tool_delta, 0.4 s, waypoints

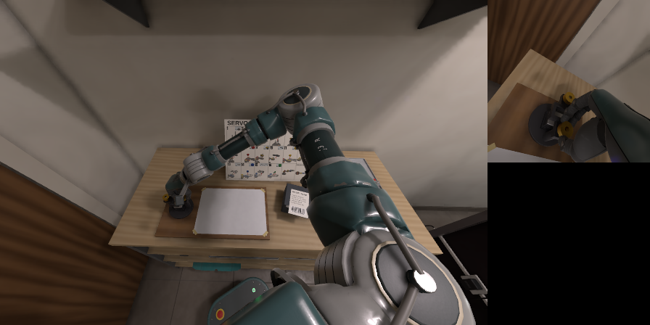R -238 574 305, 1 100 -1, -97 1 23, 18, tips 14 30 123, 24 62 125, 6 63 125, -10 43 56, -22 42 51. Base. Head -29 50. Camera 699, 0 77 64, 100 0 0

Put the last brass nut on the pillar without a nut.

R500500501500500571486t504512497i498493498m500493498r500500500l500500500 B500500500 E500500
